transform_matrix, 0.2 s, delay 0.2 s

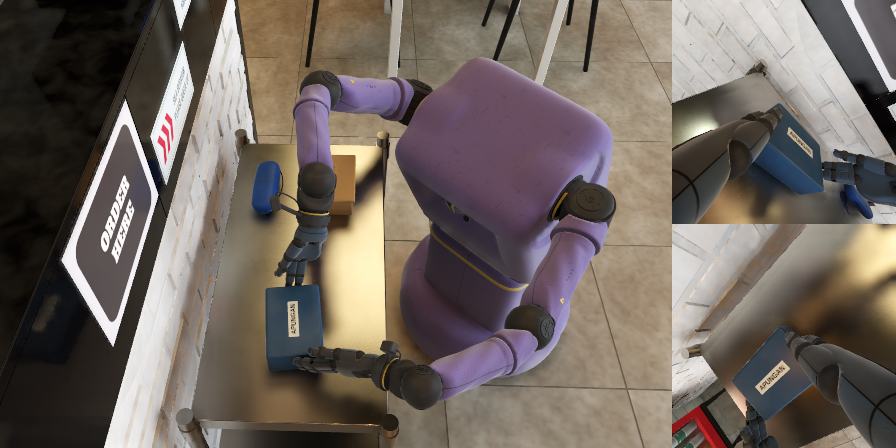R 776 -14 920, 65 71 -28, -3 -34 -94, 30, tips 52 88 63, 26 133 79, 7 133 79. L 776 92 876, -42 -90 -10, -83 35 43, 29, tips 51 -88 63, 26 -133 80, 7 -133 80. Camera 1171 526 1898, -43 -47 -77, -73 68 -1
right matrix: 0.761 -0.033 0.648 0.776 -0.618 -0.342 0.708 -0.014 0.199 -0.939 -0.281 0.920; gripper: 0.030; thumb: 0.052 0.088 0.063; index: 0.026 0.133 0.079; middle: 0.007 0.133 0.079
left matrix: 0.351 -0.835 -0.424 0.776 -0.266 0.345 -0.900 0.092 0.898 0.429 -0.101 0.876; gripper: 0.029; thumb: 0.051 -0.088 0.063; index: 0.026 -0.133 0.080; middle: 0.007 -0.133 0.080

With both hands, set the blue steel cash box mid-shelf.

right matrix: 0.762 -0.017 0.648 0.782 -0.617 -0.325 0.717 -0.003 0.198 -0.946 -0.258 0.921; gripper: 0.017; index: 0.026 0.129 0.086; middle: 0.007 0.129 0.086
left matrix: 0.349 -0.827 -0.440 0.769 -0.268 0.362 -0.893 0.082 0.898 0.430 -0.095 0.876; gripper: 0.015; thumb: 0.051 -0.089 0.063; index: 0.026 -0.129 0.086; middle: 0.007 -0.129 0.086
